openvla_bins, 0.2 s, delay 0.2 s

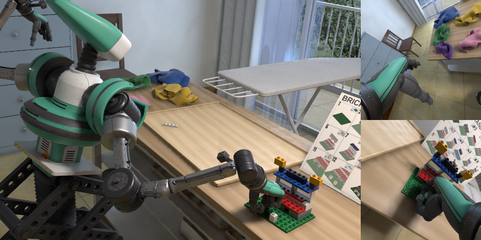R 233 263 1234, -2 92 40, 79 -23 57, 4, tips 18 33 106, 18 59 108, 7 45 63, -10 43 56, -22 42 51. L -592 -337 1829, -7 92 38, -35 33 -88, 96, tips 15 12 123, 21 -106 124, 4 -106 125, -13 -107 122, -28 -104 102. Base. Camera 719, 5 -92 -39

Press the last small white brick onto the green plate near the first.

128 127 128 128 128 128 13 127 120 131 126 138 133 128 128 128 128 128 128 128 128 128 128 128 128 128 128 128 255 128 128 128 128 128 128 128 128 128 128 128 128 128 128 128 128 128 128
